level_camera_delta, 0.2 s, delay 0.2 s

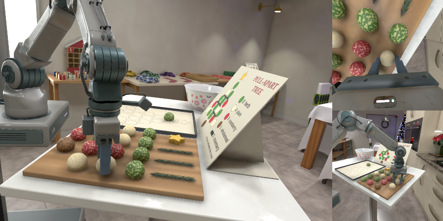R -117 267 438, 0 100 0, 38 0 -93, 41. Base. Camera 303, 3 28 96, 99 -10 0

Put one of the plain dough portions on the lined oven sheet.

R513458553500500500499
